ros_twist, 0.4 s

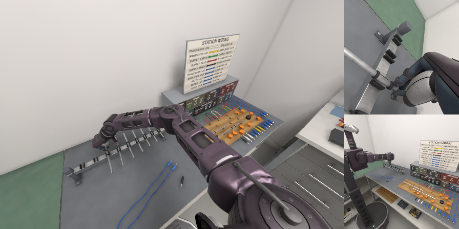R 570 111 941, 24 -2 -97, 10 100 0, 3, tips 12 30 105, 21 44 106, 5 48 105, -9 35 48, -18 34 44. Base. Head -28 42. Camera 126 -41 1464, 65 -35 -67, -47 -88 0

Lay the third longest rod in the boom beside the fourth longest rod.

twist: {linear: {x: -0.001, y: -0.001, z: -0.025}, angular: {x: 0.00, y: 0.00, z: 0.00}}
gripper: {position: 0.000}
thumb: {thumb_x: 0.000, thumb_y: 0.000, thumb_z: 0.000}
index: {index_x: 0.000, index_y: 0.000, index_z: 0.000}
middle: {middle_x: 0.000, middle_y: 0.000, middle_z: 0.000}
ring: {ring_x: 0.000, ring_y: 0.000, ring_z: 0.000}
little: {little_x: 0.000, little_y: 0.000, little_z: 0.000}
cmd_vel: {linear: {x: 0.000, y: 0.000}, angular: {z: 0.000}}
head: {pan: 0.00, tilt: 0.00}
